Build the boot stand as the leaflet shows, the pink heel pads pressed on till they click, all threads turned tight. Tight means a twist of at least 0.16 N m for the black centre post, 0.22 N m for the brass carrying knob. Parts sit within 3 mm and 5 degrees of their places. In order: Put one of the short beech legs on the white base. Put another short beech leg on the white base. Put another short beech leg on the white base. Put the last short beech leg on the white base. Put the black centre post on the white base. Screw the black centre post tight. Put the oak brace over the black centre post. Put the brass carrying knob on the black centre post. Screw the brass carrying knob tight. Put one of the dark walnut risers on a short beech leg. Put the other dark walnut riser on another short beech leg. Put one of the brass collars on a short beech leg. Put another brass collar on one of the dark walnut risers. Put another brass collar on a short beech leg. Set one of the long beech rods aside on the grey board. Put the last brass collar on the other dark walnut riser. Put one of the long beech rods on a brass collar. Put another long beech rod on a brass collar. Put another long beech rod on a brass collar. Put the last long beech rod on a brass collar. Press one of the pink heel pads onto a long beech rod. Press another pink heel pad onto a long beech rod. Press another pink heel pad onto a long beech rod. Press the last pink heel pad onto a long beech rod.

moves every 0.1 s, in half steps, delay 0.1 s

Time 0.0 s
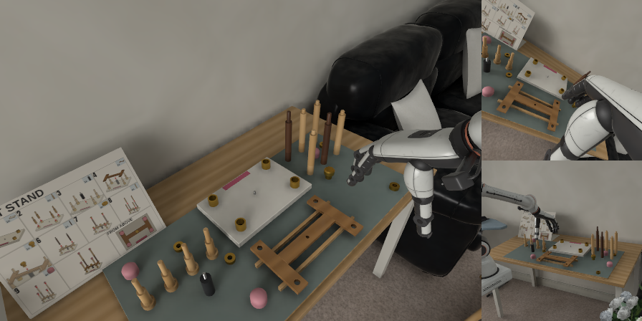C540 R563616351500600500450500586136t521485675i530648677m506649678r482650673l460647646e586521226

hold
B503498501
B512495505
B523490510
B534485514
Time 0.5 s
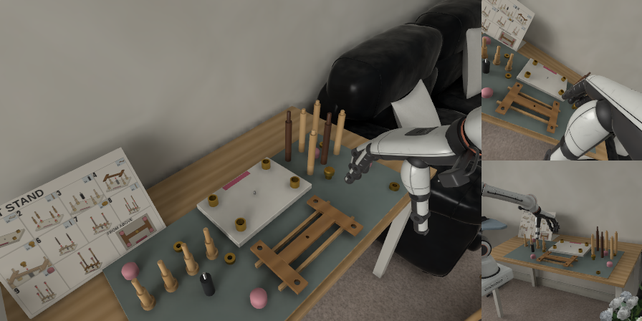C540 R561616355499600501448499586136t521484675i530648677m506649678r482650673l460647646e585521231

B543480517
B551477521
B555475523
R499500502 B557475523
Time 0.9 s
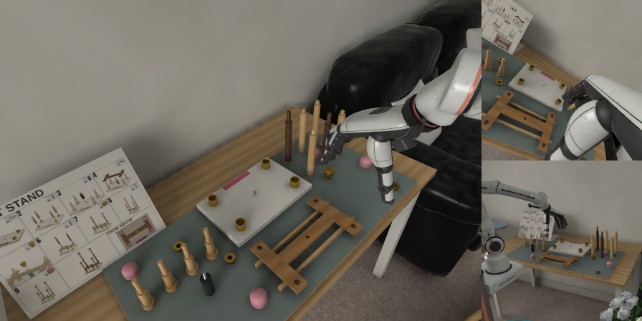C540 R550616377500600500443499582136t521484675i530648677m506649678r482650673l460647646e582521254

B557475523
B554476523
B548478521
B541482517
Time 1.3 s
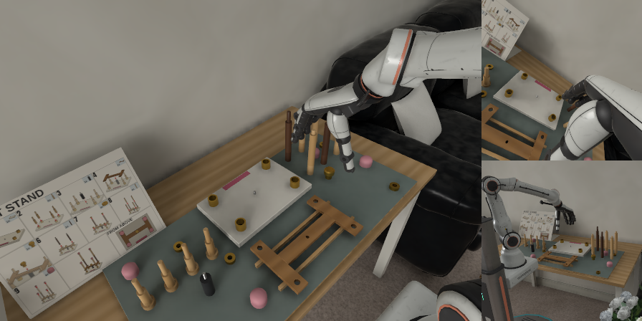C540 R537616400500600500438500578136t521484675i530648677m506649678r482650673l460647646e577521279

B532486513
B521490509
B509495504
hold
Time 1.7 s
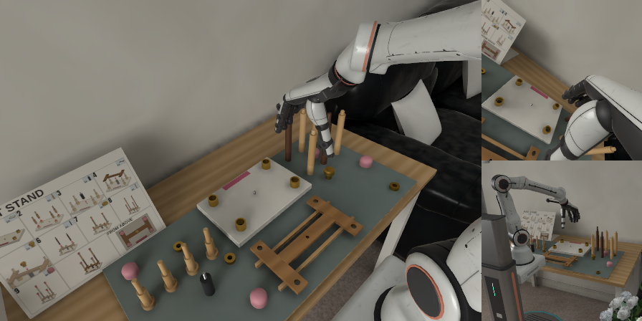C540 R531616409500600500435500576136t521484675i530648677m506649678r482650673l460647646e574521289

hold
hold
hold
hold
hold
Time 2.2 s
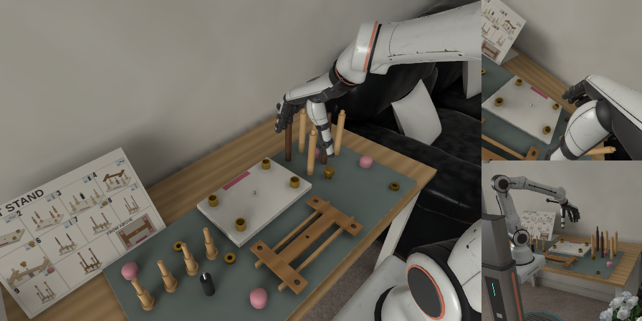C540 R531616408500600500435500576136t521484675i530648677m506649678r482650673l460647646e574521289

hold
Ri501500500r500493501l500499500
Ri502500500m501500500r500461498l502479508
Ri503500500m503500500r502417467l507436502
Rr503420431l510413467
Rm502500500r503456428l507436435
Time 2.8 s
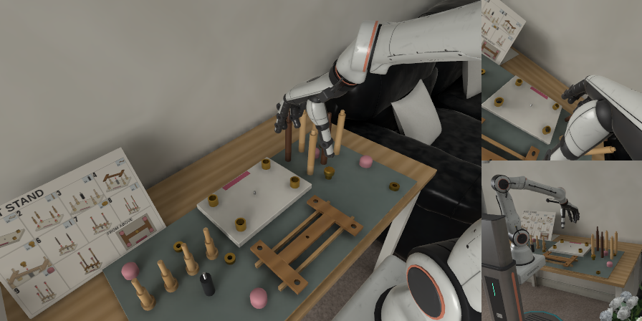C540 R531616408500600500436500576136t521485675i532648677m508649678r484580654l465598653e574521289

Rr501491463l503477442
Ri501500500r501500492l500501471
Rr500500497l500502494
R500494500t500504501i500493501m500496500r500501494l501500497
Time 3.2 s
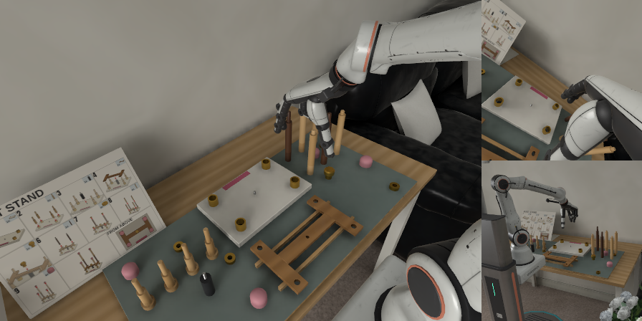C540 R531616408500600500436500576136t521484675i534648677m509649678r486556600l469555587e574521289

R498482499t500510501i500487501m500490500
R492470494500498500500t500511501i500486500m500488500
R475468482500494500500t500513500i500489500m500488500
R459476471500488500500t500512500i500489500m500488500
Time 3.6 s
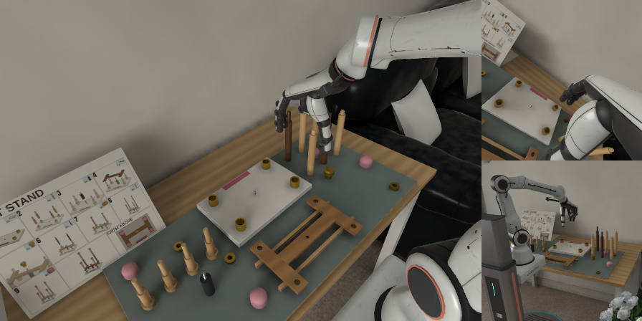C540 R530612408500600500435500576122t522494677i534635678m509640678r486557594l470555585e575522287

R439496461500484500500t500512500i500487500m500488500
R429514455500480500500t500513500i500488500m500488500
R426522452500480500500t500512500i500488500m500488500
R427524450499480502500t500511500i500488500m500488500
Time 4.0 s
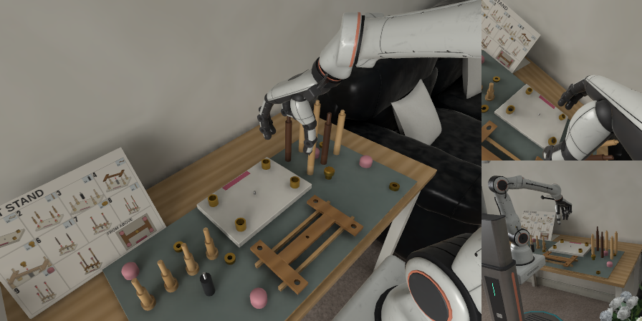C540 R518611400501600501427500568092t522509677i533620678m509624678r486557594l470555585e578522285

R425524449498480504500t500510500i500488500m500488500
R426522452498480504500t500510500i500489500m500488500
R426522452499480502500t500509500i500495500m500489500
R427524450499480502500t500509500i500497500m500495500
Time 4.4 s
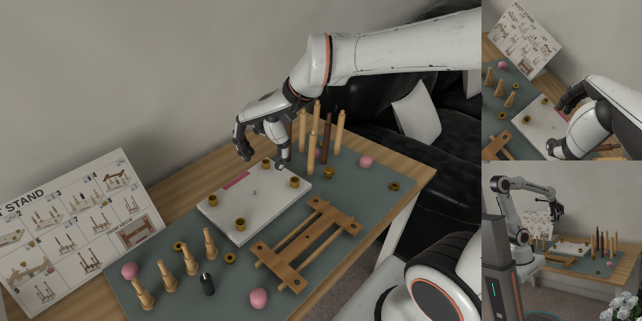C540 R501616389501600501417500556062t522523677i533604678m509609678r486557594l470555585e580522288

R425524449498480504500t500503500m500496500
R424522451498480504500t500503500
R426522452498482504500t500503499i500497499m500497499
R426522452498482504500t500501500i500499500m501500500
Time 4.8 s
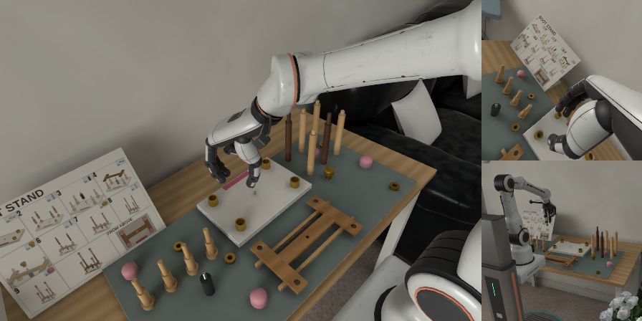C540 R482622377501600501409501541050t522530677i533601678m509601678r486557594l470555585e578521296

R427522450498480504500t500503500i500498500m500498500
R426522452498480504500t500508499i500496500m500496499r500501496l500501497
R426522452498480504500t499500500i500501500m500501500r501500500l500501500
R426520452500480504500t500497500r500500501l500500501
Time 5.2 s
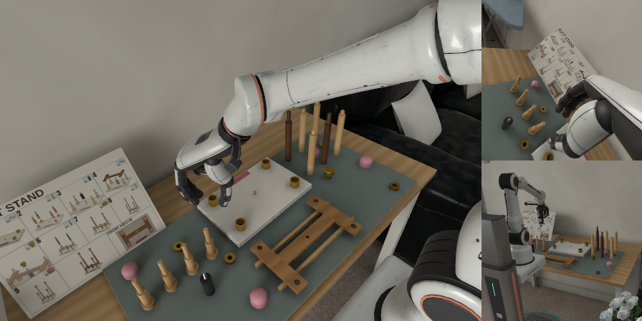C540 R466627366501600500404501527040t522536676i533598678m509598677r486557592l470556583e571520304

R427522450500480504500t500495501m500503501
R426522452498480504500
R426522452498480504500
R426522452498482504500
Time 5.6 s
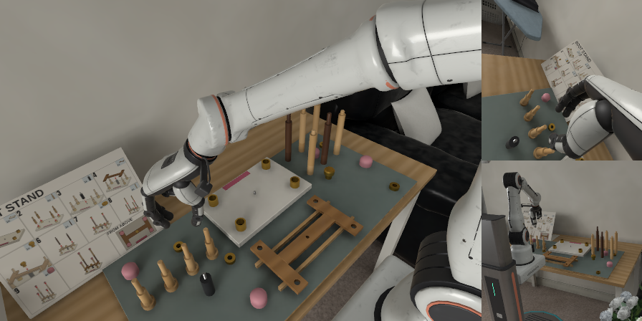C540 R449632355501600500401501512048t521532677i533601678m509601678r486557594l470555585e560521310

R426520452498482504500
R426520452499480502500
R428520453499480502500
R433524455498482504500
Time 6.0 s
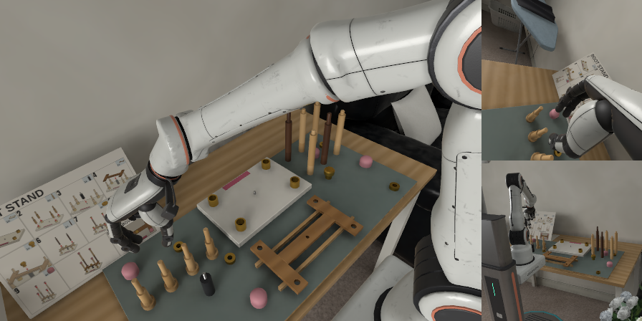C540 R435636346502600500400502499048t521532677i533601678m509601678r486557594l470555585e551523313

R450530467498488504500
R467534478498492504500
R483532489
R496524495500498504500
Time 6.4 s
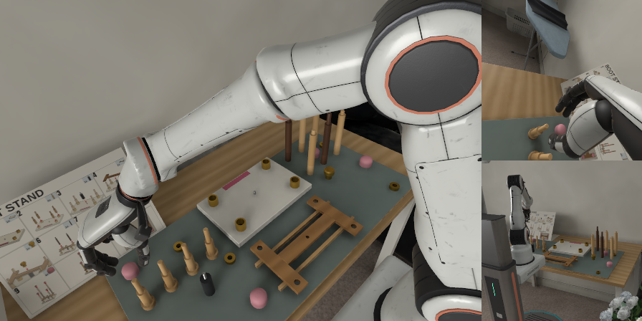C540 R422644338502600500401502488048t521532677i533601678m509601678r486557594l470555585e538528316

R502512501
hold
hold
hold
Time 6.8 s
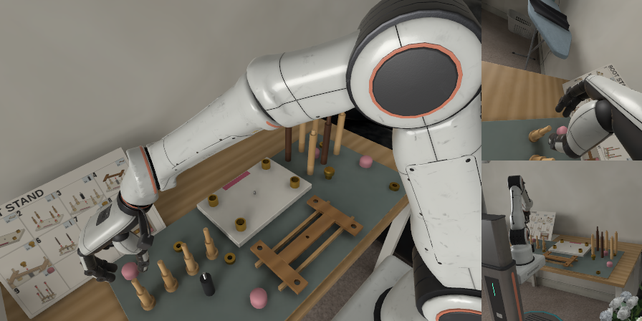C540 R422646338500600500401500488048t521532677i533601678m509601678r486557594l470555585e537528316

hold
R503496499
R504496500
R504496500
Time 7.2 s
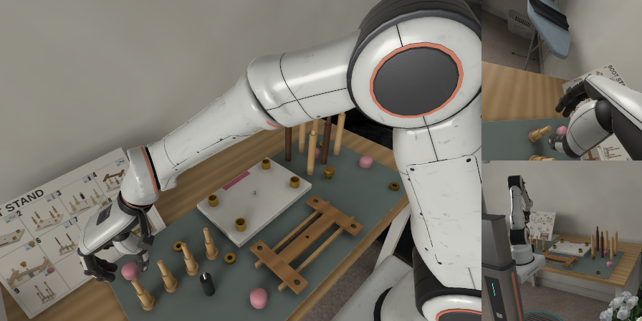C540 R422646338500600500401500488048t521532677i533601678m509601678r486557594l470555585e537528316

hold
hold
R503510499t500503500i500499500m500498500
R503526499t500506500i500495500m500495500
R501544498499500502500t500506500m500495500
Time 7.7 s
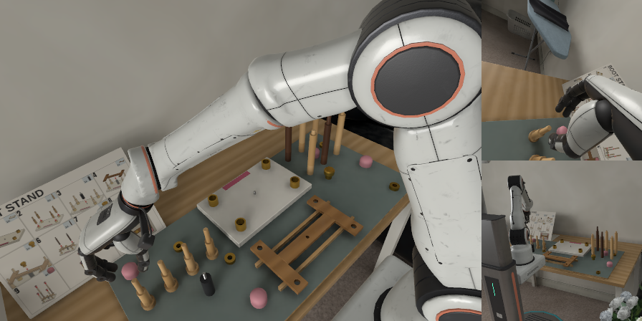C540 R422648338500600500401500488046t521533677i533600678m509600678r486557594l470555585e536529317

R501556498t500505500i500495500m500495500
R503564499t500504500i500495500m500495500
R504568500t500503499i500498500m500498499l501500499
R504564500t501514496i499493498m500493497r500500497l501501497
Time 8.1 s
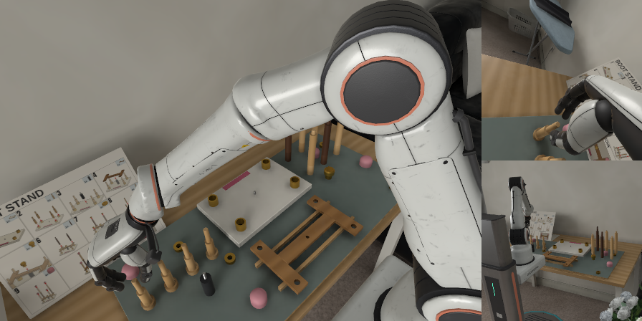C540 R422661337500600500401500488033t522540677i533593678m509593678r486557594l470555585e529533319

R502556501t500503500i500499500m500498500r500500499l501500500
R502542501t500508498i500496499m500495499r500500498l500500498
R503528499t501512496i499493498m500494498r500500496l500500496
R503512499t499494501i500501501m500503501r500500502l500500501
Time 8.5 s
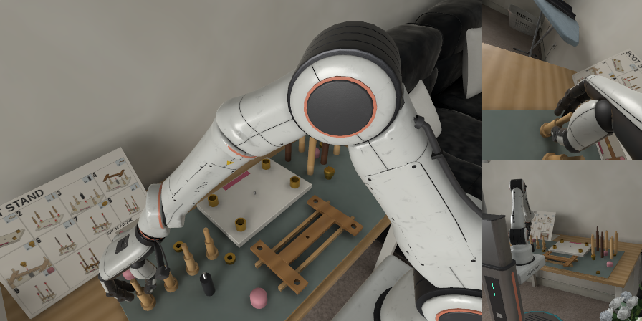C540 R422673337500600500401500488019t522548675i533589677m509589676r486557592l470556583e524536321

Rt499489503i501504502r500500503
Rt499488504i501505502m500506503r500500503l500500503
Rt500496501i500502500m500502501r500500501l500500501
hold
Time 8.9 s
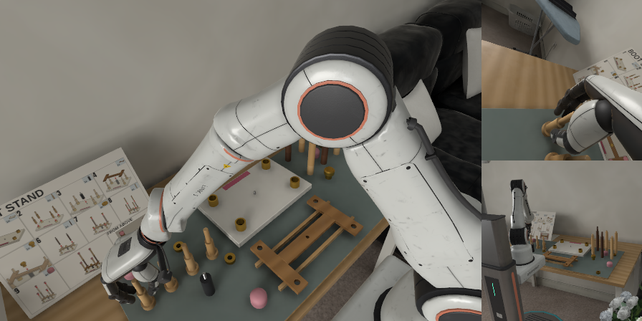C540 R422674337500600500401500488031t521540677i534592678m509593678r486557593l470556584e523537321

Rt500502499m500499499
Ri500499500
Rt500501500
R501496498
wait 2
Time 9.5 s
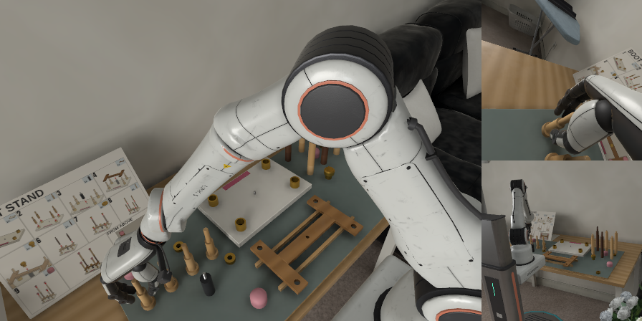C540 R422674337500600500401500488030t521541677i533592678m509592678r486557594l469555584e524536321

hold
Rt500505500i500495500m500496500
hold
Rt500505500i500495500m500496500
Rt500505500i500495500m500496500
Rt500504500i500495500m500496500
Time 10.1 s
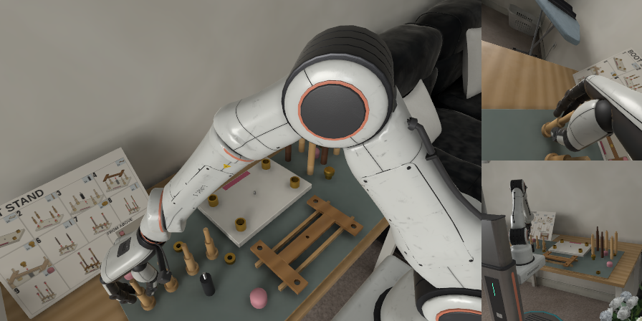C540 R422674337500600500401500488020t521546677i533586678m509588678r486557594l469555584e524536321

Rt500500499i500494500m500499500
Rt500503499i500499499
Rt501507498i500498499m500498499r500500498l501500499
Rt501510498m500497499r500500496l501501496
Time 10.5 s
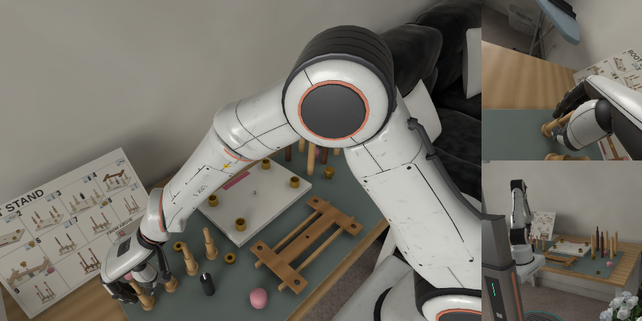C540 R422674337500600500401500488017t521546677i534582679m509586678r486557594l469555584e524536321

Rt501508498i499497499r500500496
R502490501r500500496l501501496
R502476501m500496498r500500496l501501497
R503456499r500501496l501501497
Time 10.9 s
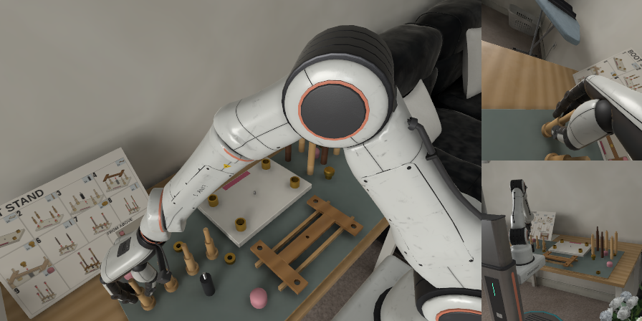C540 R422673337500600500401500488015t522549676i534584678m509587678r486557589l470557580e525536321

R504440500i499496499r500501496l500501497
R504426509r500501496l500501497
R506416523t500508498m500496499r500501496l500501497
R508428549t500509497i499495498m500495498r499501496l500501497
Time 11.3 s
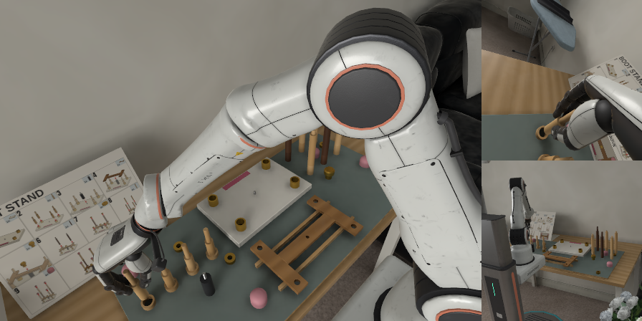C540 R422659339499600500401499488015t522548676i533583678m509586678r486558584l470558576e533530319

R513462577r499501497l500501497
R515488596499502497500r499502498
R515498603
R517498604500502500500
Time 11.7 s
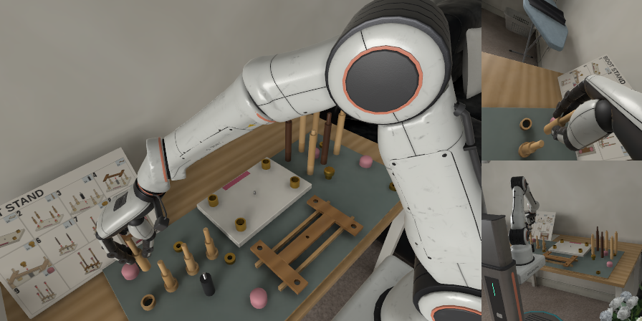C540 R424651356500600500401500488015t521548676i533583678m509586677r486559580l469559572e534532325

R523498601
R532496598500502500500
R540498596
R549498592
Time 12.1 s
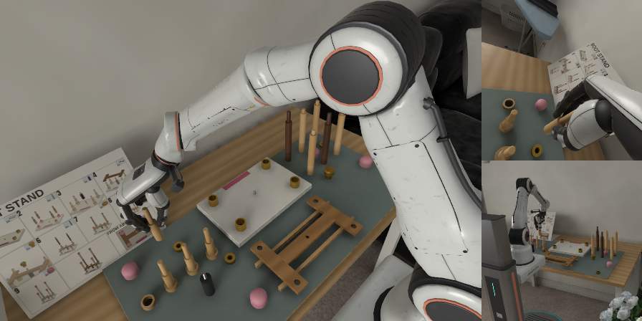C540 R429651378500600499401500489015t521548676i533583678m509586677r486560580l469559572e534535334

R554498585503502499500
R562498583
R568500577500502500500
R572498574500502500500
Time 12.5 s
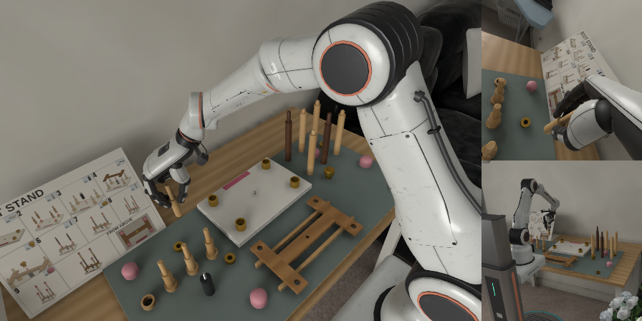C540 R442651397500600500400500490015t521548676i533583678m509586677r486560580l469559572e538536341

R574498573501502498500
R567506565501502498500
R554522551
R537532533
